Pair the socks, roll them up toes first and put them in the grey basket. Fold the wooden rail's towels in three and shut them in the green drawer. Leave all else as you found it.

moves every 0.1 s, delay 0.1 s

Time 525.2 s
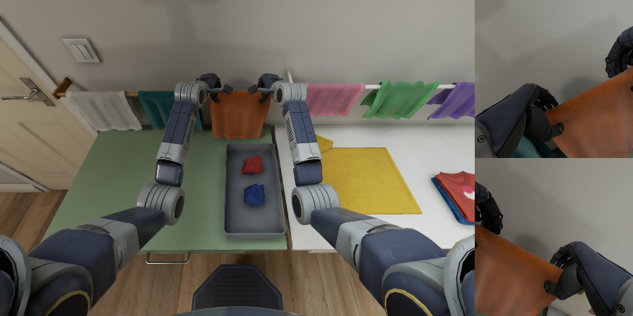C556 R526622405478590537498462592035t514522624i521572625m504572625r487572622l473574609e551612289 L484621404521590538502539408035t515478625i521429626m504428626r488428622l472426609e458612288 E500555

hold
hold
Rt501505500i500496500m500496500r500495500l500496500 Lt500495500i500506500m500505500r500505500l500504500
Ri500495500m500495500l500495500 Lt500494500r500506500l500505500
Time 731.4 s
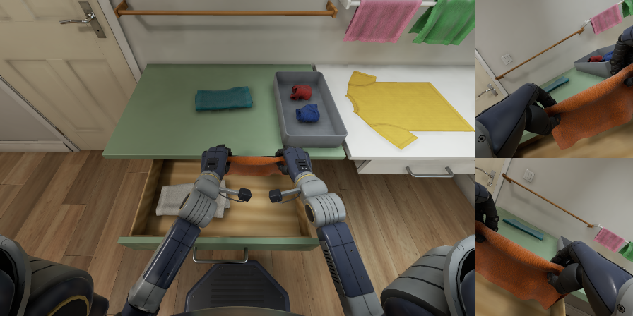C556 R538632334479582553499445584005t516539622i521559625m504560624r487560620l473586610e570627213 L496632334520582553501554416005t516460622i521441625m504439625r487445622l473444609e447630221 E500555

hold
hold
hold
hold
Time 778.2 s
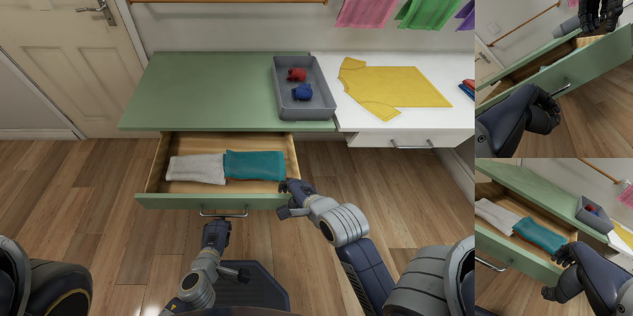C556 R540643304479598507499493600057t515511624i521582625m504583625r488583621l472585609e582620207 L496670287520593530501531405000t516458622i521445624m504445624r487443621l473442609e444609184 E500555

Lt501489496i500507498m500503499
Lt500505502i500498501m500499501
Lt500503501i500499500m500499501
L500500501t500506502i500499500m500498501
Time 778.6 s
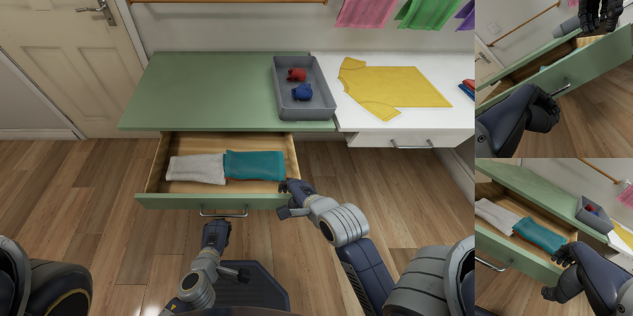C556 R540643304479598507499493600057t515511624i521582625m504583625r488583621l472585609e582620207 L496670287520593530501531405000t515459623i521445625m504445625r487443621l473442609e444609184 E500555

hold
Li500499501
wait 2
L499500503
L499500508
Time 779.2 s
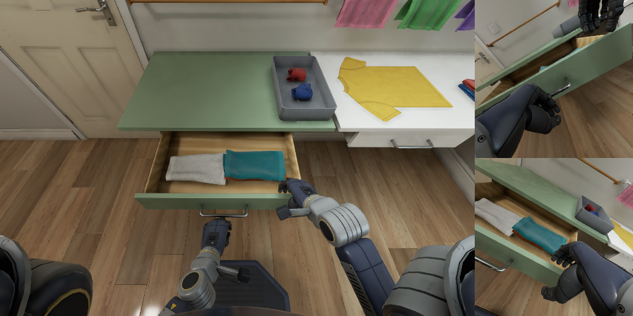C556 R540643304479598507499493600057t515511624i521582625m504583625r488583621l472585609e582620207 L496670288520593530501531405003t515462624i521444626m504445625r487443621l473442609e444609184 E500555

L500499513501500499500
L500499517
L499500519m500498501
L499500522
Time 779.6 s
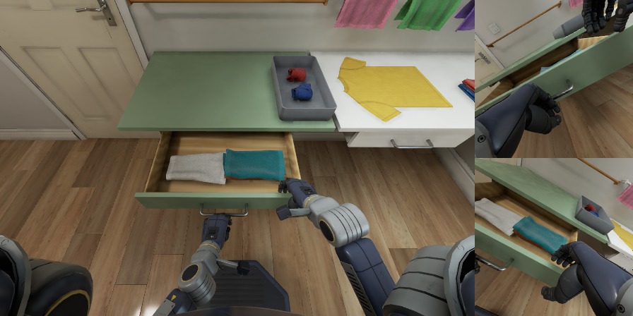C556 R540643304479598507499493600057t515511624i521582625m504583625r488583621l472585609e582620207 L496670293521593531501531405001t515462624i521444626m504447624r487443621l473442609e444613188 E500555

L499500523501500500500m500496502
L499500523m500496502
L500500522m500495502
L500499521501500500500
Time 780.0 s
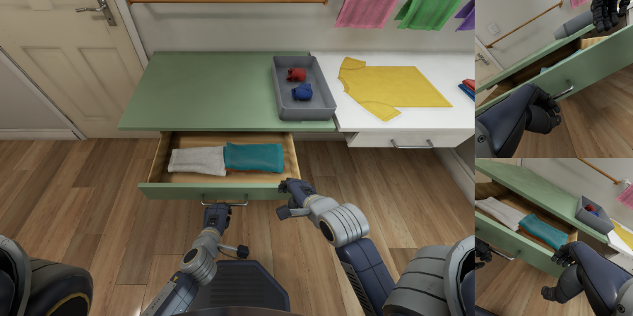C556 R540643304479598507499493600057t515511624i521582625m504583625r488583621l472585609e582620207 L495670303521592532501532405002t515462624i521444626m504446625r487443621l473442609e443620198 E500555

L500499521m499495501
L500500522501500500500
L499500522
L499500522m500495501
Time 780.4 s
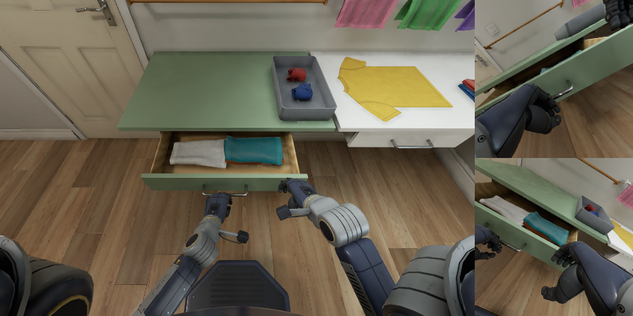C556 R540643304479598507499493600057t515511624i521582625m504583625r488583621l472585609e582620207 L496670313521592533501534406003t515462624i521444626m504445625r487443621l473442609e444625206 E500555

L499500521501500500500
L499499521
L499499522501500500500
L500499522
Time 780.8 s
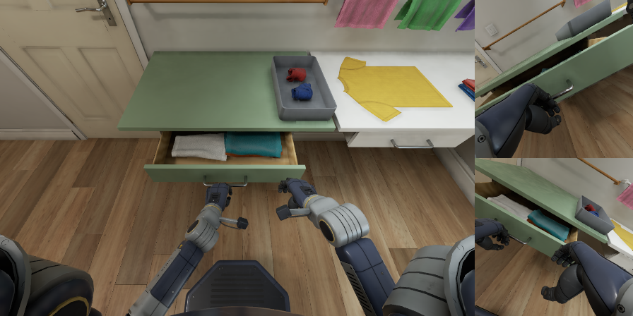C556 R540643304479598507499493600057t515511624i521582625m504583625r488583621l472585609e582620207 L495670322521592534501535406003t515462624i521444626m504444625r487443621l473442609e445628213 E500555

L500500521501500500500
L499499521m500497502
L499499521501500500500
L500500521
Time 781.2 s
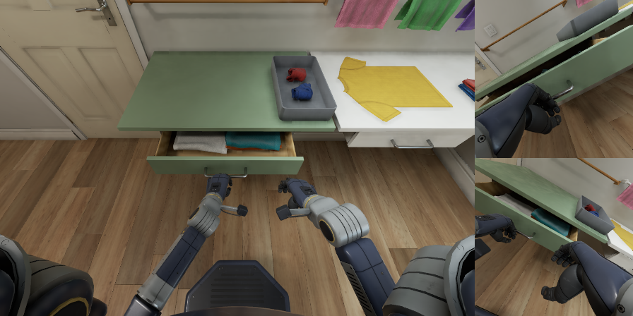C556 R540643304479598507499493600057t515511624i521582625m504583625r488583621l472585609e582620207 L495670331521591535501536407003t515462624i521444626m504444625r487443621l473442609e447630221 E500555

L500500521501500500500
L500500521
L500500521
L500500521501500500500m499497501
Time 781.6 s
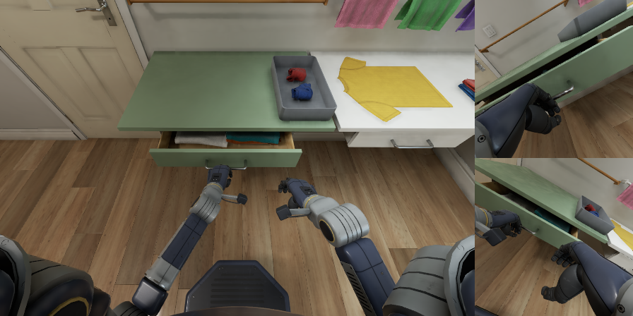C556 R540643304479598507499493600057t515511624i521582625m504583625r488583621l472585609e582620207 L495670340521591536501537407003t515462624i521444626m504444626r487443621l473442609e448632227 E500555

L499500521
L499499521
L499499521501500500500m500498501
L499499521
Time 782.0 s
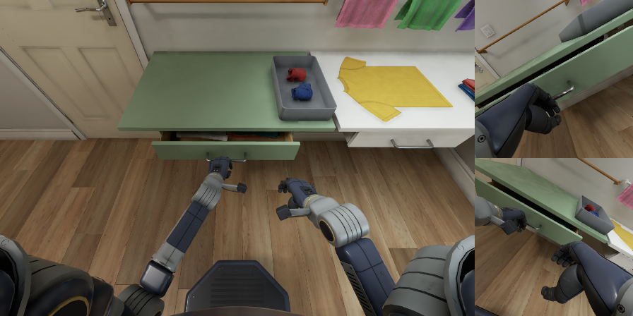C556 R540643304479598506499493600057t515511624i521582625m504583625r488583621l472585609e582620207 L495670349521591537501538407003t515462624i521444626m504444626r487443621l473442609e450632235 E500555

L500499520
L500499518501500500500m500497501
L500500514
L500499510
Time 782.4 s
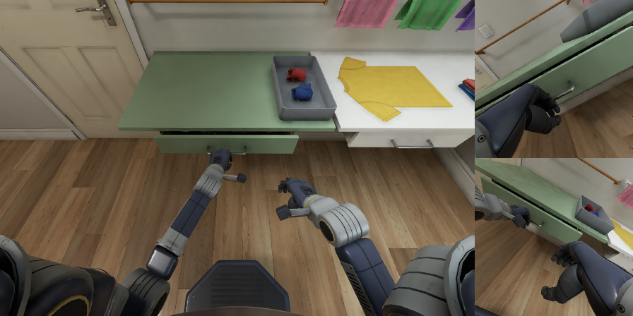C556 R540643304479598506499493600057t515511624i521582625m504583625r488583621l472585609e582620207 L495670358521590538501539408002t515462624i521444626m504445626r487443621l473442609e452632243 E500555

hold
Lm500496500
L499500499
hold
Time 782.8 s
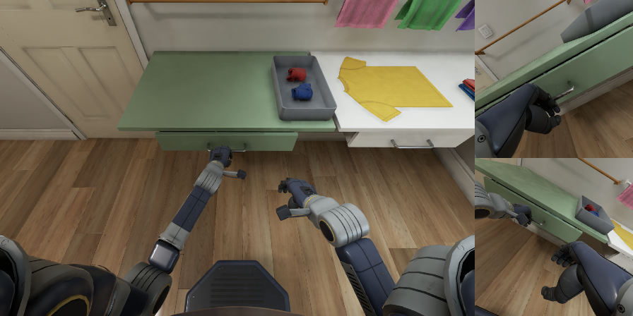C556 R540643304479598506499493600057t515511624i521582625m504583625r488583621l472585609e582620207 L495670361521590539501539408003t515462624i521444626m504444625r487443621l473442609e452632245 E500555

L500500500
L500500501
L500500503m500497502
L500500503
L500500503
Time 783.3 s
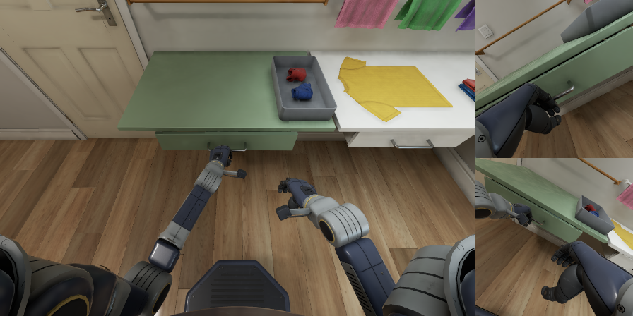C556 R540643304479598506499493600057t515511624i521582625m504583625r488583621l472585609e582620207 L495670362521590539501539408003t515462624i521444626m504443625r487443621l473442609e452632246 E500555

L500500503m500499501
L500499503m500501500
L500499502m500502499
L500500502m500502499
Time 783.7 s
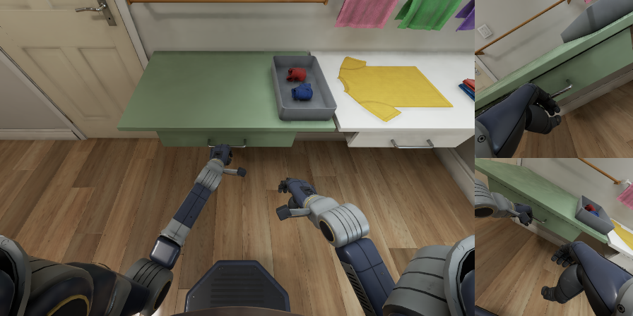C556 R540643303479598506499493600057t515511624i521582625m504583625r488583621l472585609e582620206 L495670363521590539501539408004t515462624i521444626m504442626r487443621l473442609e453632247 E500555

L500500502
L499499502
L499499502
L500500503
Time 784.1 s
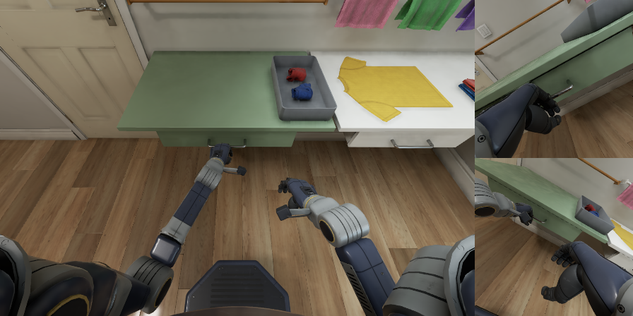C556 R540643303479598506499493600057t515511624i521582625m504583625r488583621l472585609e582620206 L495670364521590539501539408003t515462624i521444626m504443626r487443621l473442609e453632249 E500555

L500500503
L500499502
L500499502
L500500502
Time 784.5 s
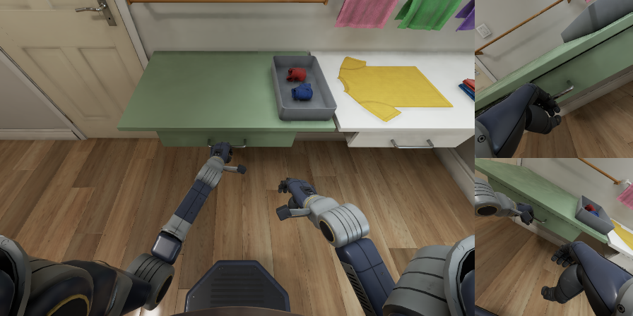C556 R540643303479598506499493600057t515511624i521582625m504583625r488583621l472585609e582620206 L495670366521590539501539408003t515462624i521444626m504443626r487443621l473442609e453631250 E500555

L500499502
L499499503
L499499503
L500500503
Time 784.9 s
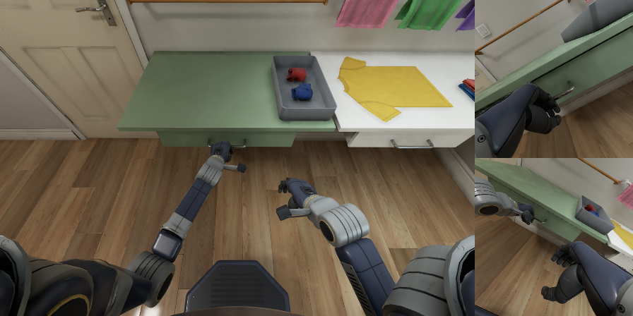C556 R540643304479598506499493600057t515511624i521582625m504583625r488583621l472585609e582620207 L495670367521590539501539408002t515462624i521444626m504447624r487444621l473442609e453631251 E500555

hold
Lm499495502
hold
Lm499494502
Ri500501500r500501500l500501500 L499500501t500501501m500492503r500498501l500499500
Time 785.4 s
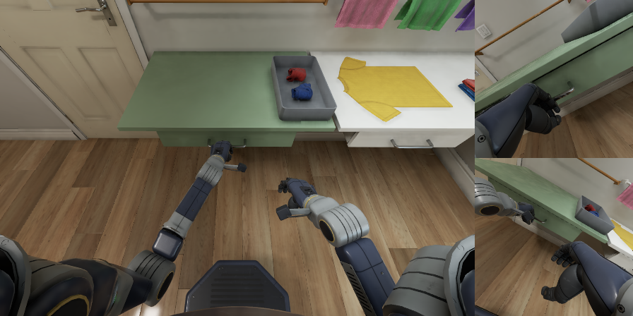C556 R540643304479598507499493600057t515511624i521582625m504583625r488583621l472585609e582620207 L495670368521590539501540408001t515462624i521444626m504448624r487445621l473442609e453631252 E500555

L498500495t500501500r501497501
Rt500498500i500502500m500502500r500502500l500502500 L498500488t500502500i500499500m500490503r501496501l500498500
L498499480m500493501r500498500
Rt500497500i500503500m500503500r500502500l500502500 L498498474499500500500t500503500i500497500m500499499r500498500l500497500
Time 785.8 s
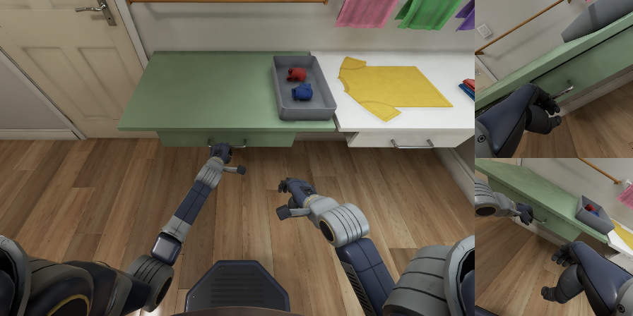C556 R540643303479598506499493600059t515510624i521584625m504584625r488585621l472587609e582620206 L495670364521590539501539408007t515463624i521443626m504439627r488441622l473440609e453632249 E500555

L497498472m500502499
Rt500497500i500503500m501503500r500503500l501502499 L496498474t500504500i500495500m500500499r500497500l500496500
L495497476499500500500t500504500i500496500m500498499r500496500l500496500
Rt500497500i500503500m500503500r500503500l500503499 L495496478498500500500i500496500
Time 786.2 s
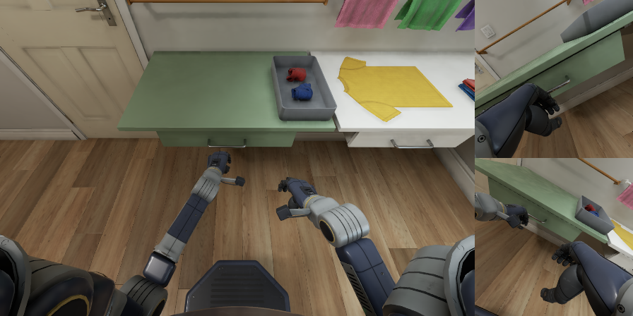C556 R540643303479598506499493600066t515507624i521587625m504587625r488588621l473589609e582620206 L493669351520590538501538408014t515468624i521439625m504438625r488438622l473436609e451632236 E500555

L495494480498500500500t500505500i500495500m500496500r500495500l500496500
Rt500497500i500503500m500503500r500503500l500501500 L494493481498500500500
Rl500501500 L493492481498500500500t500506500i500494500m500494500r500494500l500494500
Rt500497500i500503500m500503500r500503500l500503499 L493492482498500500500t500503500i500497500m500496500r500497500l500496500
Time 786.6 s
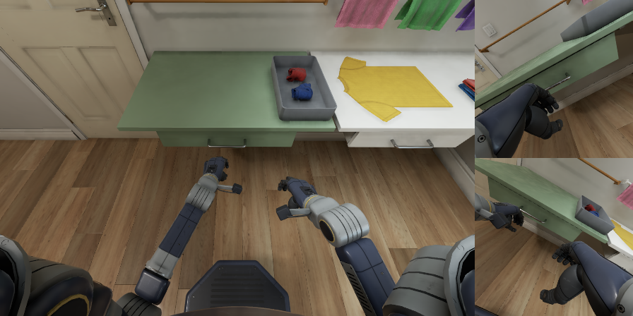C556 R540643304479598506499493600071t515504624i521590625m504590625r488590621l472592608e582620207 L491666344520591535501536407023t515472624i521434625m504435625r488433622l473432609e449632230 E500555

L493491483498500500500t500506500i500494500m500494500r500494500l500494500
Rt500497500i500503500m500503500r500503500l500503499 L492490483498500500500t500503500i500497500m500497500r500497500l499497500
L492490484498500500500t500507500i500494500m500494500r500494500l499494500
Rt500497500i500503500m500503500r500503500l500502499 L492490485498500500500t500503500i500497500m500497500r500497500l500497500
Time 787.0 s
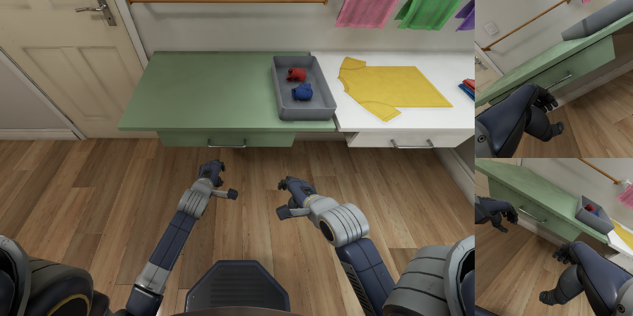C556 R540643304479598506499493600077t515501624i521593625m504593625r487593621l472595607e582620207 L488662336520592532501533406034t515477624i521428626m504429625r488428622l473426609e448631223 E500555

L491489485498500500500t500507500i500493500m500493500r500493500l500493500
Rt500497500i500503500m500503500r500503500l500503499 L491489485498500500500t500503500i500497500m500497500r500497500l500497500
L491490485498500500500t500508500i500493500m500493500r500493500l500493500
Rt500497500i500503500m500503500r500503500l500504498 L491490485498500500500t500503500i500498500m500497500r500498500l500498500
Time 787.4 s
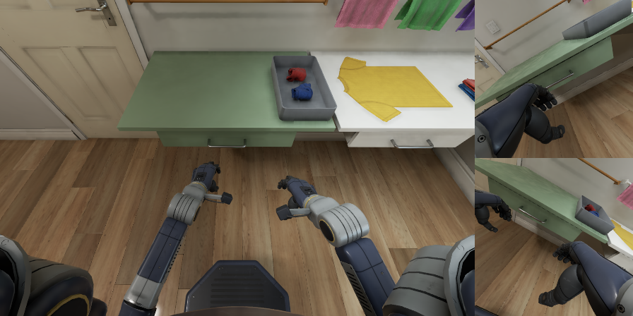C556 R540643304479598506499493600083t515498624i521596625m504596625r487596621l472596606e582620207 L484658330521593530501530405046t515483624i521422626m504422625r488422622l472420609e447629217 E500555

L492490484498500500500t500508500i500493500m500493500r500493500l501495500
Rt500497500i500502500m500503500r500503500l500502499 L491491484498500501500t500503500i500497500m500497500r500497500l500498500
L491492485498500500500t501508500i500492500m500492500r500492500l500493499
Rt500498500i500502500m500502500r500503500l500502499 L491491485498500500500t501503500i500497500m500497500r500497499l500496500
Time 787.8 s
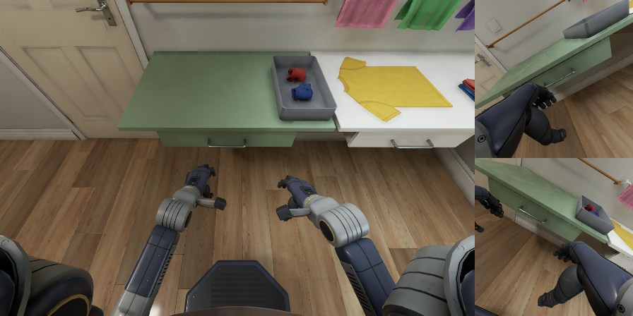C556 R540643304479598506499493600090t515494624i521599625m504599625r487600621l472600605e582620207 L480654323520594527501527404059t514490624i521416626m504416625r488416622l473414609e446627211 E500555

L491491485498500500500t500508500i500493500m500493500r500492499l500493498
Rt500498500i500502500m500502500r500502500l500502499 L490492485498500500500t500504500i500497500m500497500r500497500l500498500
L490492485497500500500t500508500i500492500m500492500r500493500l499494498
Rt500498499i500502500m500503500r500502500l500501499 L490491486t500504500i500496500m500496500r500496500l500497499
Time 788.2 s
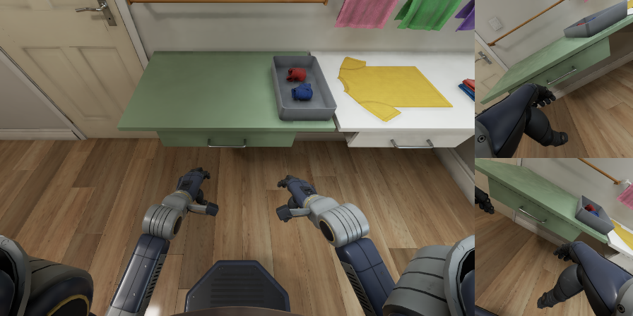C556 R540643304479598506499493600095t515492624i521602625m504602625r487602622l472602604e582620207 L476650315520595523501523403074t515498625i521408626m504408625r488408622l472407608e445624204 E500555

Rm500502500 L489492486498500500500t500507500i500493500m500493500r500493500l500494497
Rt500498499i500502500m500502500r500502500l500502499 L489492486498500500500l500496498
Rr500502500l500500501 L489491486498500500500t500507500i500494500m500493500r500493500l499494497
Rt500498500m500502500l500501500 L489491486498500500500
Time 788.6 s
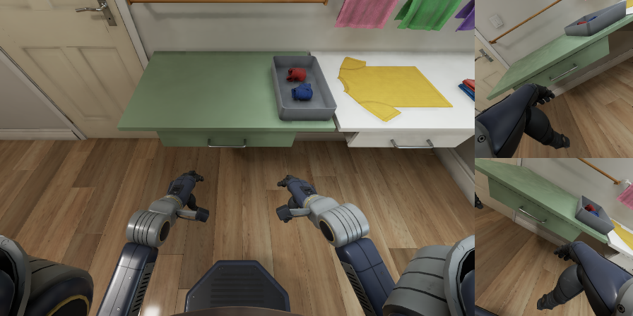C556 R540643304479598506499493600096t515490623i521605625m504604625r487604622l472603603e582620207 L471647310520596521501521402088t515505624i521401626m504402625r488401622l473404606e445622200 E500555

Ri500501500r500502500 L489493487498500500500t500505499i500495499m500494500r500494500l499493497
Rt501499500l500502499 L490493489498500500500t500503499
Ri500502499m500501500 L492494491498500500500t500503499i500496499m500496500r500496500l500496498
L494496494
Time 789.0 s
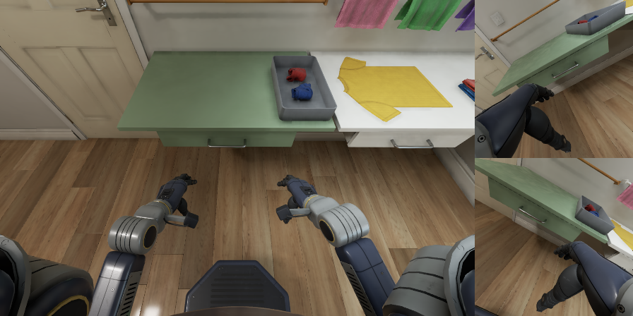C556 R540643304479598506499493600096t515488623i521605624m504606625r487607622l472604602e582620207 L467643304520596518502518402096t515511623i521396625m504395626r488394622l472396603e444618195 E500555

Rt500499500 L497498497r500499500
hold
L500500499
hold
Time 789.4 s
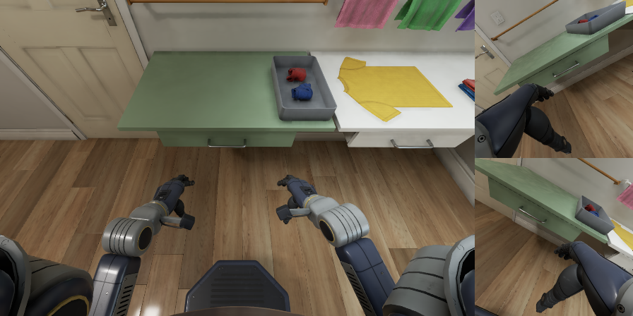C556 R540643304479598506499493600096t515487623i521606624m504606625r487607622l472605602e582620207 L466642303520596517502518402096t515512623i521395625m504394626r487393622l472396602e444618194 E500555

hold
hold
hold
hold
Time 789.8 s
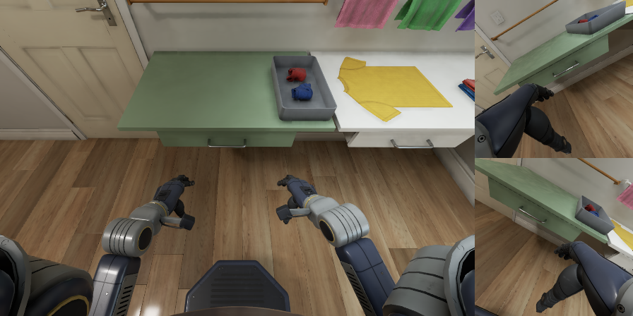C556 R540643304479598506499493600096t515487623i521606624m504606625r487607622l472605602e582620207 L466643303520596517502517402096t515512623i521395625m504394626r487393622l472396602e444618194 E500555

hold
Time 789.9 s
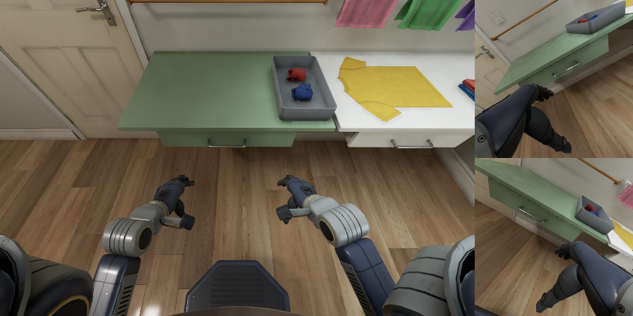C556 R540643304479598506499493600096t515487623i521606624m504606625r487607622l472605602e582620207 L466643303520596517502517402096t515512623i521395625m504394626r487393622l472396602e444618194 E500555

hold
hold
hold
hold
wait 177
done
